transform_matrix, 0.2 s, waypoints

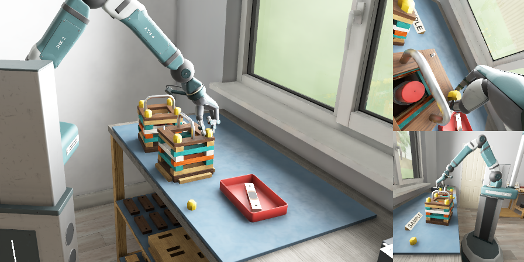R 273 -505 175, -25 -10 -96, 69 -71 -11, 14, tips 15 24 125, 15 65 126, 7 43 74. Base. Camera -1036 -507 714, 92 3 -38, 4 -100 3
matrix: 0.675 0.693 -0.253 0.273 0.695 -0.712 -0.098 -0.505 -0.249 -0.109 -0.962 0.175; gripper: 0.014; thumb: 0.015 0.024 0.125; index: 0.015 0.065 0.126; middle: 0.007 0.043 0.074
base: 0.000 0.000 0.000

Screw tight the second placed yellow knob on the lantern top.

matrix: 0.929 0.367 -0.051 0.271 0.370 -0.924 0.100 -0.507 -0.010 -0.112 -0.994 0.175; gripper: 0.000; thumb: 0.017 0.046 0.119; index: 0.018 0.047 0.120; middle: 0.007 0.043 0.071
